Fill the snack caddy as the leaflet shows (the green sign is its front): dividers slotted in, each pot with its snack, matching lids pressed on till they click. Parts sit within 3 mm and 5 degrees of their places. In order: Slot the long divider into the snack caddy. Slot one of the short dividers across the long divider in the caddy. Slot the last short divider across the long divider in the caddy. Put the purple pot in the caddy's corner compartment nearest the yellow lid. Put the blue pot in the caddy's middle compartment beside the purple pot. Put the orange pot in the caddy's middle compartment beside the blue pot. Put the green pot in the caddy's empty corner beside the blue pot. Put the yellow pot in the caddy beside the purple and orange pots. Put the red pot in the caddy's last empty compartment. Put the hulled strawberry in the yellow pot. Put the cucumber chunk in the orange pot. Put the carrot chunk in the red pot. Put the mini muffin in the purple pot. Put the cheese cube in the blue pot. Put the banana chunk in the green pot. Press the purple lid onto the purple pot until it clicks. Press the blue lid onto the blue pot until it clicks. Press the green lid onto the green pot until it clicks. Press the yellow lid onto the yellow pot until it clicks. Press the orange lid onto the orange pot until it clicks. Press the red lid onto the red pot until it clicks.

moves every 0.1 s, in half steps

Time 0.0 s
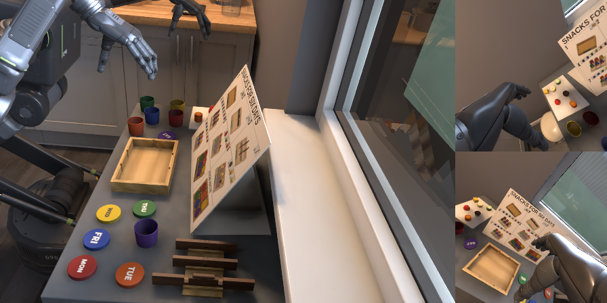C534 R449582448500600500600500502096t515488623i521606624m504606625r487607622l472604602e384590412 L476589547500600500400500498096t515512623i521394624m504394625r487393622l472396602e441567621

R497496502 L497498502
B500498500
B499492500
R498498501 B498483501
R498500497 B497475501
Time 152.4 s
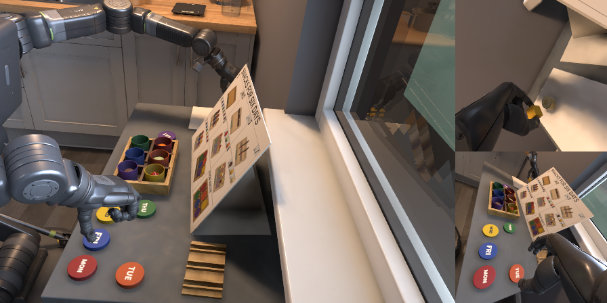C534 R456624367500600500560500580062t515508624i524585626m506585626r490540566l479539559e374583313 L515641540509597524407500535010t515471625i515436626m507456566r490459560l478459554e414580560

L403482436500490500500e452466542
L401492434498490502500e461476532
L403494432498490502500
L405494430500488502500
L407496424500488502500
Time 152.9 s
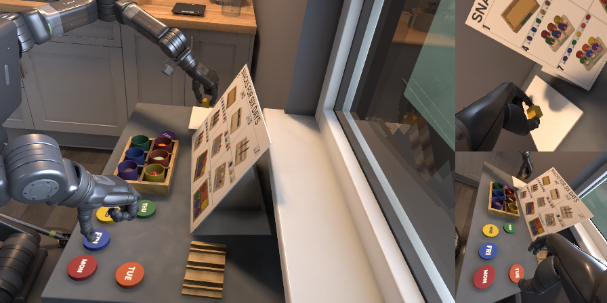C534 R456624367500600500560500580062t515508624i524585626m506585626r490540566l479539559e374582313 L492638524508597524404501527010t515471625i515436626m507456566r490459560l478459554e405574568

L413494418500490502500
L420494413500490502500e517488485
L426494407500490500500e531482469
L434496403500490500500e544482456
L438494397500490502500e555480440
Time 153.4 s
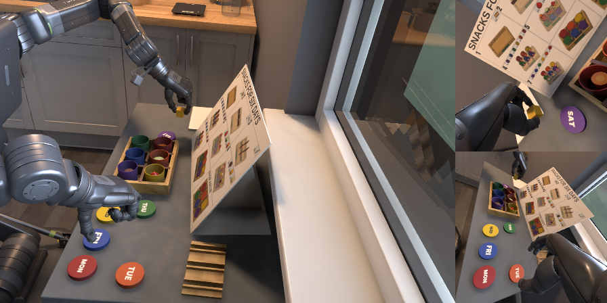C534 R456624367500600500560500580062t515508624i524585626m506585626r490540566l479539559e374583313 L473637503506597525402501519010t515471625i515436626m507456566r490459560l478459554e409571564

L442496395500488502500
L444496394500488502500
L446496396500490500500
L446496398500490500500e558490402
L444496396500490500500e555490392
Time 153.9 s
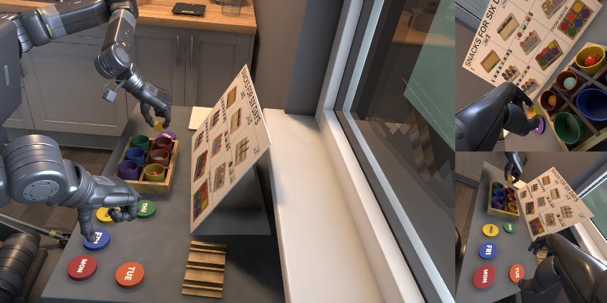C534 R456624367500600500560500580062t515508624i524585626m506585626r490540566l479539559e375583313 L460636477503597525400501509010t515471625i515436626m507456566r490459560l478459554e424568544

L448496402500490500500e545488388
L454496410500492500500
L461502426500492502500
L468508443498494502500
L481508465
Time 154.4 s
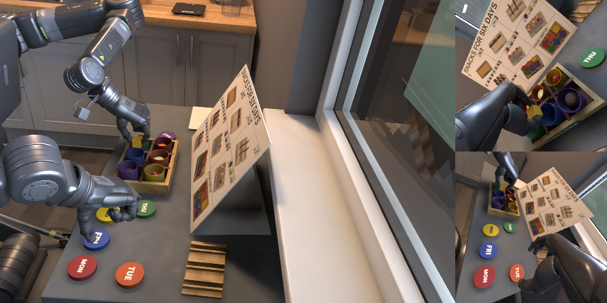C534 R456624367500600500560500580062t515508624i524585626m506585626r490540566l479539559e374582313 L449637456501597526400500502010t515471625i515436626m507456566r490459560l478459554e432568521

L491504486
L496500498t502494499i501507498r500499499
hold
hold
hold
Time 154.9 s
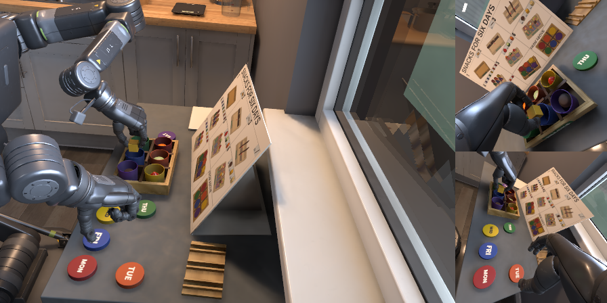C534 R456624367500600500560500580062t515508624i524585626m506585626r490540566l479539559e375582313 L448638454500597525400500502011t516472625i516436626m507456566r490458559l478459554e433569518

hold
hold
L500498504
hold
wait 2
L498510502502502500500t499493498
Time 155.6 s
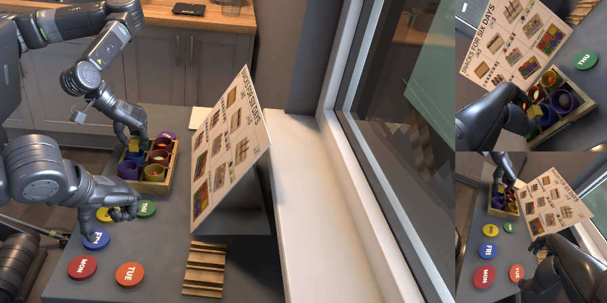C534 R456624367500600500560500580062t515508624i524585626m506585626r490540566l479539559e374582313 L448638454500597525400500502011t516472625i516436626m507456566r490458559l478459554e433569519

L498522504502504500500
L498524504
L498518504
hold
hold
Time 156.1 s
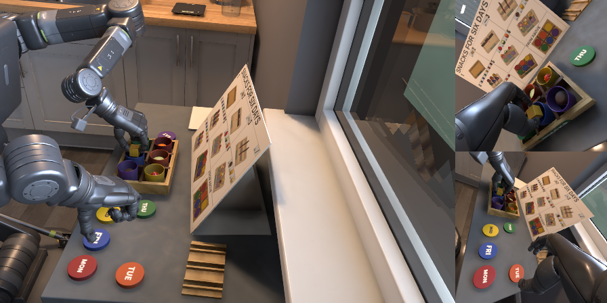C534 R456624367500600500560500580062t515508624i524585626m506585626r490540566l479539559e374582313 L448642455501597526400500504011t515472624i516436626m507456566r490458559l478459554e434572518

hold
Lt501495499i500505499
Lt500498500i500502500
Lt500501500i500499500
Lt500501500i500499500
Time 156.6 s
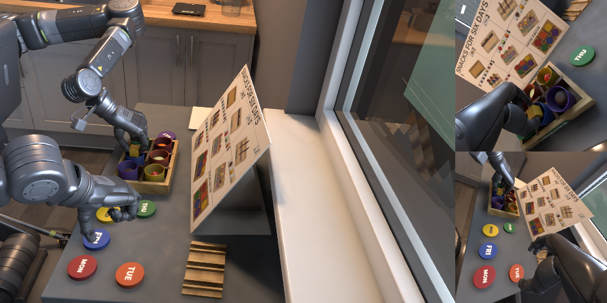C534 R456624367500600500560500580062t515508624i524585626m506585626r490540566l479539559e374582313 L448642455501597526400500504012t515473625i515435626m507456566r490458559l478459554e434572518

Lt500502500i500498500
Lt500503500i500498500
Lt500506500i500493500m500500501r500500501l500500501
Lt500512499i500487499m500500502r500500502l500500502
Lt500508500i500491500
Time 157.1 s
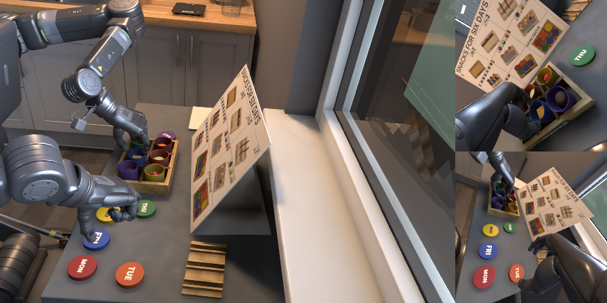C534 R456624367500600500560500580062t515508624i524585626m506585626r490540566l479539559e374582313 L448642455501597526400500504025t515482624i515426625m507456568r490458560l478459555e434571518

Lt500503500i500496500m499500506r500500502l500500502
Lr500500502
Lm500500505l500500502
L498496502r500500502
L498482502m500500501r500500502
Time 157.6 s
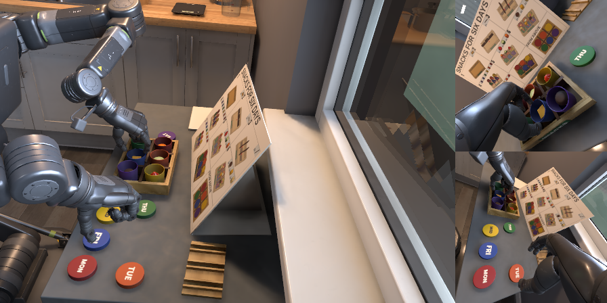C534 R456624367500600500560500580062t515508624i524585626m506585626r490540566l479539559e374582313 L448642455501597526400500504027t515482624i515424626m506456574r490458563l478459558e434571518

L502466506
L513462525498498500500r500501501l501501501e489472530
L526470551496496500500r500501501
L541484578494494500500r500501501
L550494594494492500500r500501501l500501501
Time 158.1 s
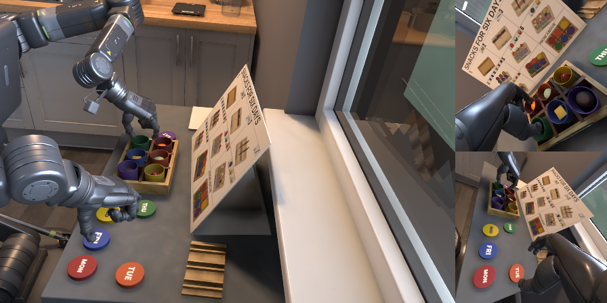C534 R456624367500600500560500580062t515508624i524585626m506585626r490540566l479539559e375582313 L454636465500597523400500501027t515482624i515424626m506456574r490459565l479460559e430567529

L556502602492492500500
L556504602492492498500r500500501e456510598
L556504602492492498500e452508588
L558504603492490498500
L558504601492490498500
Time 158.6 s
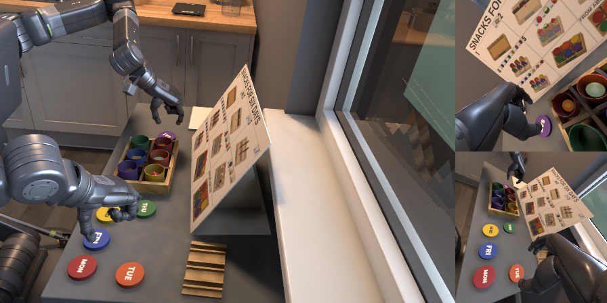C534 R456624367500600500560500580062t515508624i524585626m506585626r490540566l479539559e374582313 L469637489499599517400500493027t515482624i515424626m506456574r490460566l478461560e420570551

L562506601492492498500
L566506595492492498500
L570506591492492500500e471512535
L576506585492490498500e483510519
L583506582492490498500e492514512
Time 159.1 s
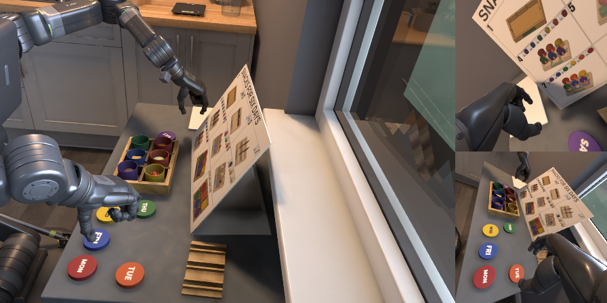C534 R456624367500600500560500580062t515508624i524585626m506585626r490540566l479539559e374582313 L486639511499599510401500486027t515482624i515424626m506456574r490460566l478461560e411575562

L587508578492490498500e504518500
L589508572492492498500e512516491
L591506566492492498500e523516479
L591506562492492498500e527516471
L586508558492492498500
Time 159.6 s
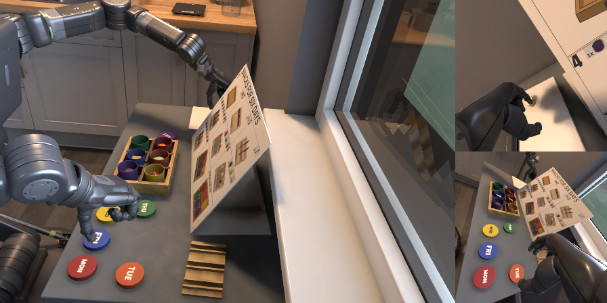C534 R456624367500600500560500580062t515508624i524585626m506585626r490540566l479539559e374583313 L508642528499600503402499479027t515482624i515424626m506456574r490460566l478461560e415579559

L576508551494492496500
L558512538496494498500
L543514526496496498500
L521510513
hold
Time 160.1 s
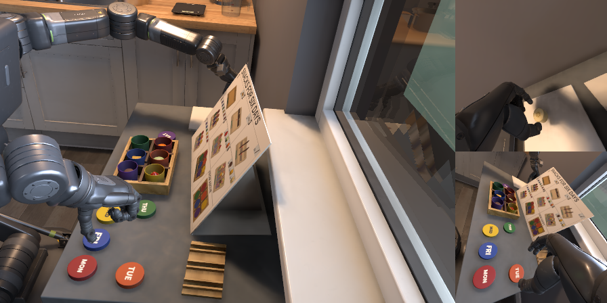C534 R457624367500600500560500580062t515508624i524585626m506585626r490540566l479539559e374583313 L520645535500600500403500475027t515482624i515424626m506456574r490460566l478461560e421584552

hold
L498498500
hold
hold
L498522498t500495500i499505500
L498542498
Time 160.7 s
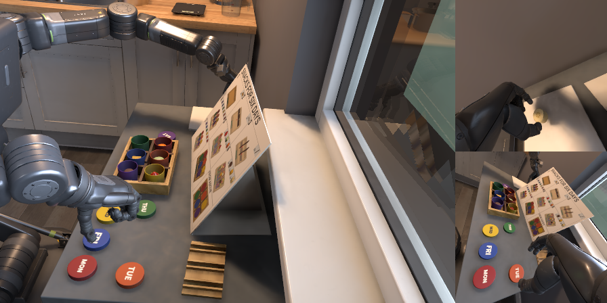C534 R456624367500600500560500580062t515508624i524585626m506585626r490540566l479539559e374582313 L520646535500600500403500475026t515481624i515425626m506456574r490460566l478461560e421584552

L498544500t500495500i500506500
L498524502t500496500i500506500
Lt500496500i500506500
Lt500496500i500506500
L498500500t500499499i500503499
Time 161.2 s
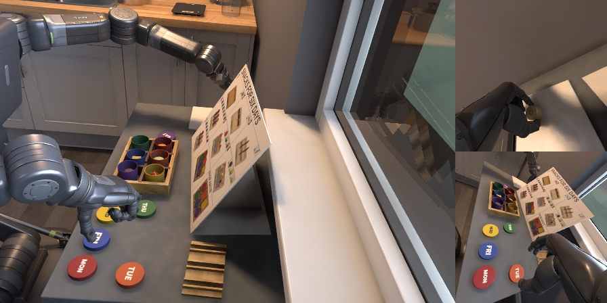C534 R456624367500600500560500580062t515508624i524585626m506585626r490540566l479539559e374582313 L520652535500600500403500475017t515476625i515432626m506456574r490460566l478461560e421588552

Lt500494499i501507498m500500498r500500498l501499498
Lm500500497r500500497
L498498502m500500497l501500497
Lm500500497r500500497l500500498
Lt501494499m500500497r500500497l500500498
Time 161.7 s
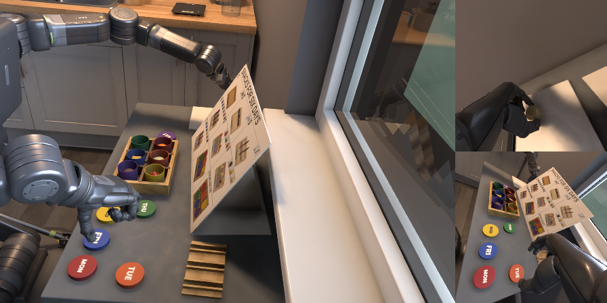C534 R456624367500600500560500580062t515508624i524585626m506585626r490540566l479539559e374582313 L520652535500600500403500475016t515476625i515433625m506456571r490460563l479461557e422588552

Lm500500497r500500497l500500498
hold
Lm500500498r500499498l500499498
L498492502
L498478502
L486466493
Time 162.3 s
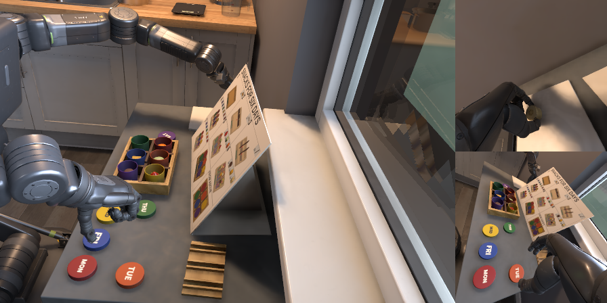C534 R456624367500600500560500580062t515508624i524585626m506585626r490540566l479539559e374582313 L520651535500600500403500475016t515476625i515433625m506456567r490459559l478459554e421587552

L467462479500498500500e483468521
L441468464500494500500e475464531
L422474451500492500500e471470535
L408480444500492500500e469476535
L404484440500492500500e473482529
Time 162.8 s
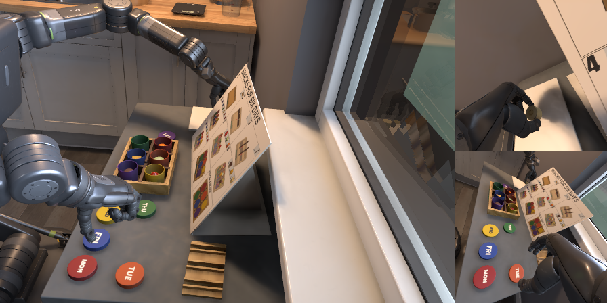C534 R456624367500600500560500580062t515508624i524585626m506585626r490540566l479539559e374583313 L506644526501600500404501471016t515476625i515433625m506456567r490459559l478459553e415580559

L405486438500490502500e479480519
L407486436500490502500
L407486434500490502500
L409488430500492502500
L415488426498492502500e511486486
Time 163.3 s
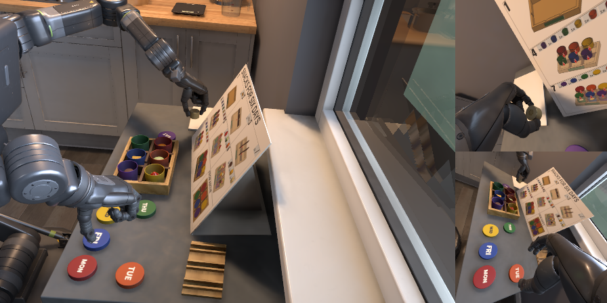C534 R456624367500600500560500580062t515508624i524585626m506585626r490540566l479539559e374583313 L483641510501600501407501464016t515476625i515433625m506456567r490459559l478459553e412577563

L417488422498492502500e521482473
L417488418500490502500
L421488419500492502500
L425486417500492500500
L426488415500492500500
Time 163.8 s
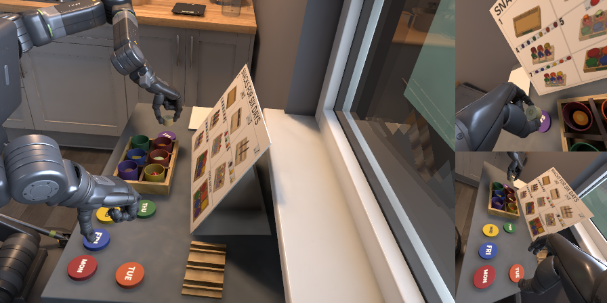C534 R456624367500600500560500580062t515508624i524585626m506585626r490540566l479539559e374582313 L464638491501600500410501457016t515476625i515433625m506456567r490459559l478459553e418573554

L429490417500492502500e547490424
L437492425500492502500e541486430
L446496440500494502500
L458502454500496500500
L471506471
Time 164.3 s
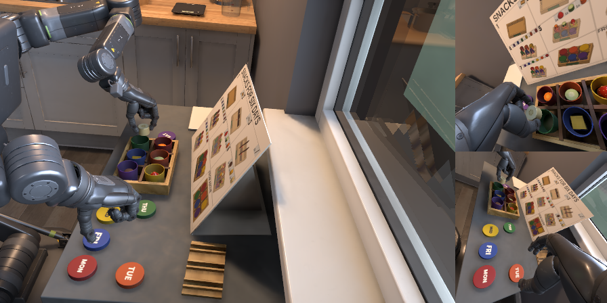C534 R456624367500600500560500580062t515508624i524585626m506585626r490540566l479539559e374582313 L450637474500600500412501452016t515476625i515433625m506456567r490459559l478459553e427572538

L487502487500498500500
hold
hold
L500510504500500502500
L498520504
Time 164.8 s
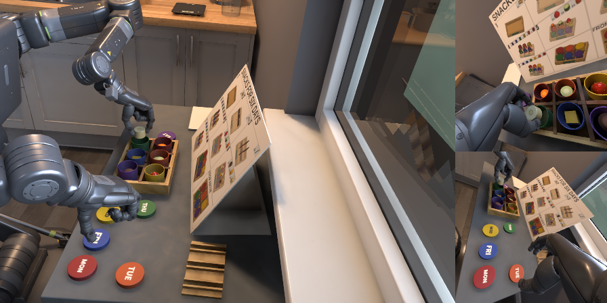C534 R456624367500600500560500580062t515508624i524585626m506585626r490540566l479539559e375582313 L449638472500600501413500451016t515476625i515433625m506456567r490459559l478459553e429572536

L498522504500500502500
L498516502
L498508502
hold
hold
Lt500495499i500504499
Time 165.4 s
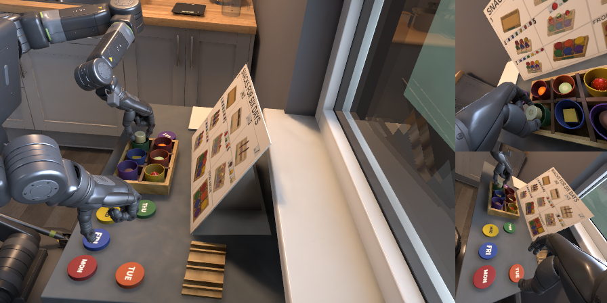C534 R456624367500600500560500580062t515508624i524585626m506585626r490540566l479539559e374582313 L449642472499600501413500451016t515476625i515433625m506456567r490459559l478459553e429575536

Lt500498500i500501500
Lt500501500i500499500
Lt500502500i500499500
Lt500502500i500498500
Lt500502500i500498500
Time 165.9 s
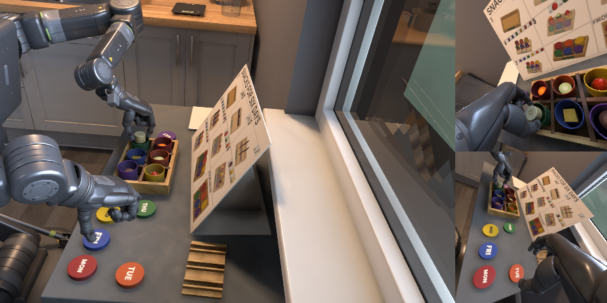C534 R456624367500600500560500580062t515508624i524585626m506585626r490540566l479539559e374582313 L449642472499600501413500451019t515478625i515431626m506456567r490459559l478459553e429575536

Lt500503500i500496500m500500501r500500501l500500501
Lm500500502r500501503l500501502
Lt500501500m500500505r500502503l500501504
Li500499500m500500506r500502503l500501504
Lr500500502l501501503
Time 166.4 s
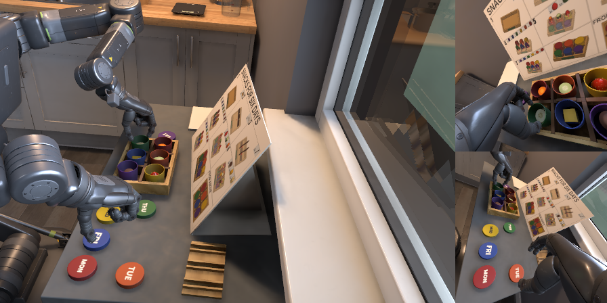C534 R456624367500600500560500580062t515508624i524585626m506585626r490540566l479539559e374582313 L449642472499600501413500451023t515480625i515427626m506456571r491461562l478461557e429575536

Lr500500502l500500502
L498496502m500500501l500500501
L498482502r500500502l500500501
L498466502
L498458502
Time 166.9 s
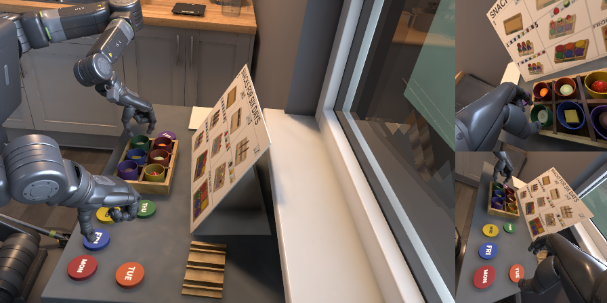C534 R456624367500600500560500580062t515508624i524585626m506585626r490540566l479539559e374582313 L449638472499600501413500451023t515480625i515427626m506457574r491461565l478461560e429573537

L498462502r499499501
L498474502
hold
hold
hold
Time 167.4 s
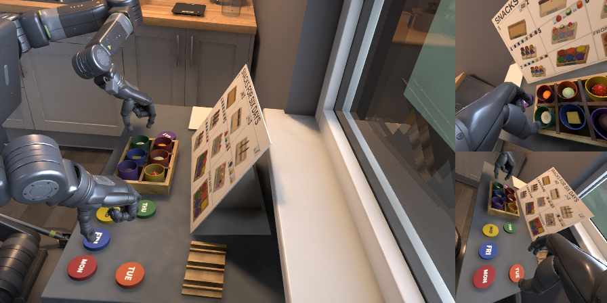C534 R456624367500600500560500580062t515508624i524585626m506585626r490540566l479539559e374582313 L449634472499600501413500451023t515480625i515427626m506457574r490460566l478461560e428571537

L508494492494500510500t500505500i500495500e498492500
L517490483487500519500t500510500i500490500e498498502
L527494475483500527500t500515500i500485500
L527508473481500531500t500514500i500486500
L527522475481500531500
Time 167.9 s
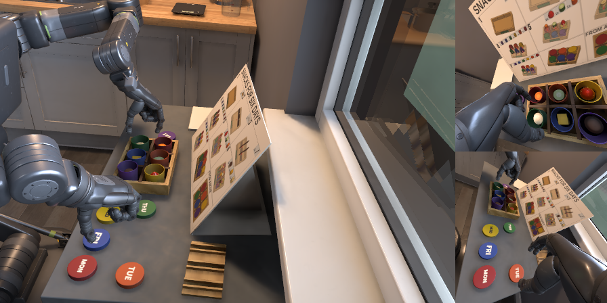C534 R456624367500600500560500580062t515508624i524585626m506585626r490540566l479539559e374582313 L453635466480597489415477452048t515496625i515410626m506456574r490460566l478461560e428572538

L521530479483500527500
L513536487489500518500
L502538496
L498530502
L498516504
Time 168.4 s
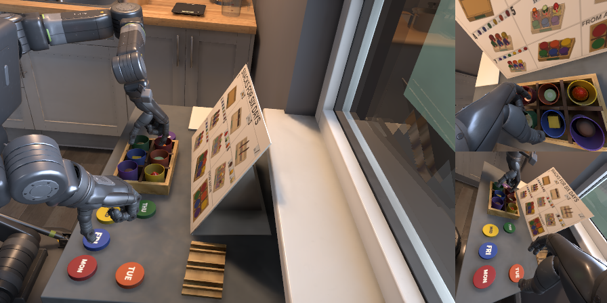C534 R456624367500600500560500580062t515508624i524585626m506585626r490540566l479539559e374582313 L455642464470594483418466454051t515498625i515409626m506456574r490460566l478461560e429580537

L502506508
L505506516
L507504522i500497499
L507504524
L503500516i499494499
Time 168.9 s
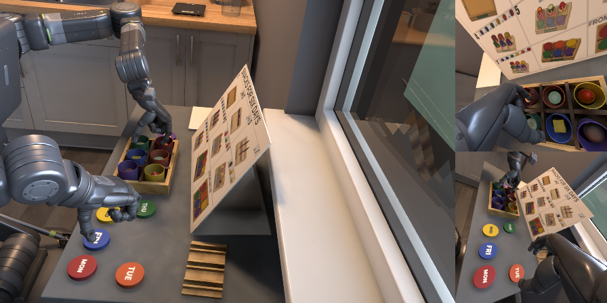C534 R456624367500600500560500580062t515508624i524585626m506585626r490540566l479539559e375582313 L457643467470594483418466454049t515498625i515412625m506456574r490460566l478461560e428580540

L502492508i499493499
L500480504
L498470504i500496500
L498474502i500501501e498480500
L498486502i500503501
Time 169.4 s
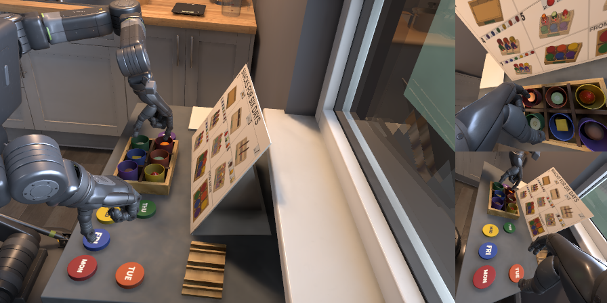C534 R456624367500600500560500580062t515508624i524585626m506585626r490540566l479539559e374582313 L457638468470594483418466454052t515498625i515405625m506456574r490460566l478461560e428578540

hold
hold
L498482502
L498468502
L498454502
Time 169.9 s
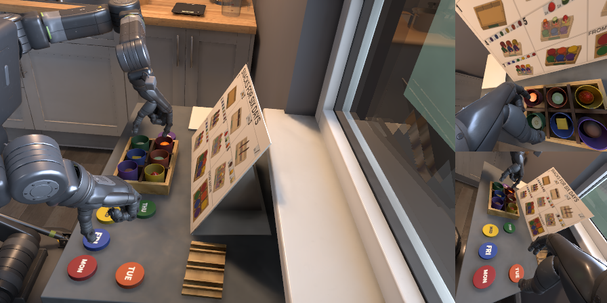C534 R456624367500600500560500580062t515508624i524585626m506585626r490540566l479539559e374582313 L457635468470594483418466454051t515498625i515407626m506456574r490460566l478461560e427576540

L498454502
L498466502
hold
hold
hold
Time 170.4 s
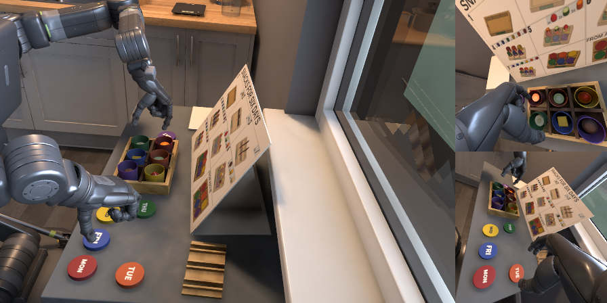C534 R456624367500600500560500580062t515508624i524585626m506585626r490540566l479539559e374582313 L457630468470594483418466454051t515498625i515407626m506456574r490460566l478461560e427573540

B497503500
B488511501
B478521503
B474525504
L492494508 B478521503
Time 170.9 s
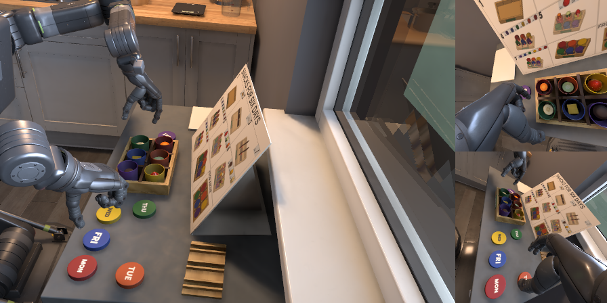C534 R447623377501600500559500581062t515508624i524585626m506585626r490540566l479539559e367583320 L447629477470594483418466453051t515498625i515407626m506456574r490460566l478461560e418573548

B488511501
hold
hold
hold
hold
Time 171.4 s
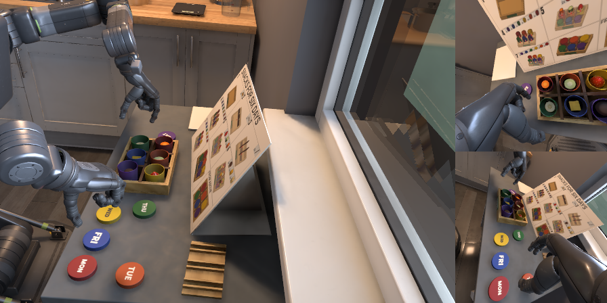C534 R447625377500600501559500580062t515508624i524585626m506585626r490540566l479539559e365582323 L447630477470594483419465453051t515498625i515407626m506456574r490460566l478461560e415573550

hold
hold
hold
hold
Lt500501500i501500500m500500501
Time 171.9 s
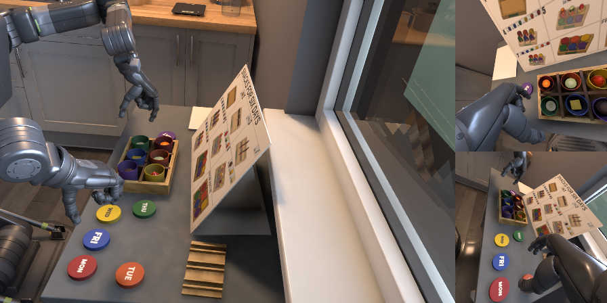C534 R446624377500600500559500580062t515508624i524585626m506585626r490540566l479539559e365582323 L446630478470594483419466453051t515498625i515407626m506456574r490460566l478461560e415573550

Lt500503500i502497500m499500510
Lt500508500i505492500m498489532
Lt500511499i506489499m499460547
R498496502 Lt501510498i507491498m500447538
Li504495499m502455517
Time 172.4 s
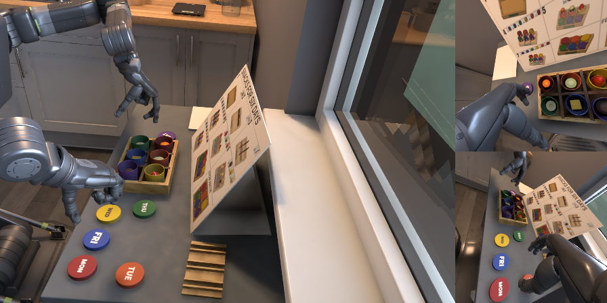C534 R446624377500600500559500580062t515508624i524585626m506585626r490540566l479539559e365582323 L446630478470594483419466453091t515511623i523396624m505413625r490460566l478461560e415573550

Lm502473502
Lm501487499
hold
hold
hold
L509510514502510494500t500490501i500505501m500506500
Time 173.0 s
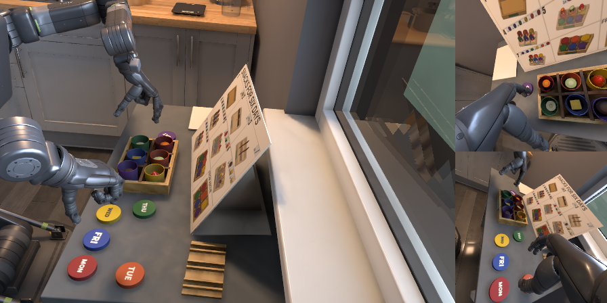C534 R446624377500600500559500580062t515508624i524585626m506585626r490540566l479539559e365582323 L446630478470594483418466454096t515512623i523394624m506394625r490460566l478461560e415573550

L523522527503520486500t500485501i500510501m500512500
L532536540505530480500t500486501i500513501m500513501
L538540542505534476500t500494500i500511500m500506500
L540542544505536476500t499497500i500504500m500505500
L540542544505536476500t500497500i500499500m500501500
